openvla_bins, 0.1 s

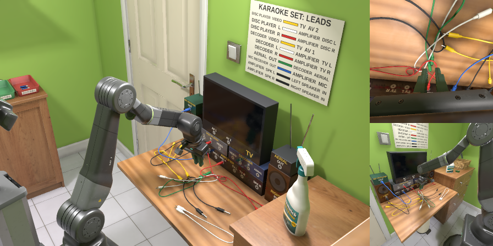R 60 169 1568, 18 73 66, -76 -32 56, 15. Base. Camera 1822, -1 -87 -49

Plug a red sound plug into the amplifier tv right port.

129 132 127 128 128 128 35 128 128 128
